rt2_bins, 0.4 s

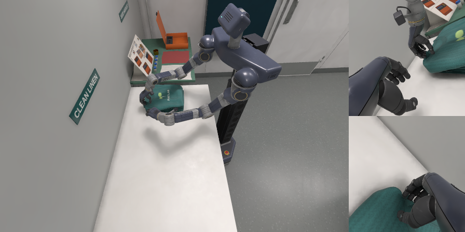R 576 -239 72, -15 2 -99, 97 -16 -15, 30, tips 15 25 125, 21 69 125, 4 69 126, -13 70 122, -28 72 109. L 563 -34 130, 18 -38 -91, -39 82 -42, 44, tips 15 -18 124, 21 -76 125, 4 -76 125, -13 -77 122, -28 -79 109. Base. Camera 626 716 1030, -17 -60 -78, -94 34 -5

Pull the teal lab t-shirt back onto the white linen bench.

0 125 129 129 128 129 128 147 128 124 128 128 131 128 128 131 128 128 131 128 128 131 128 128 128 128 128 128 128 140 128 128 128 128 128 128 128 128 128 128 128 128 128 128 128 128 128 128
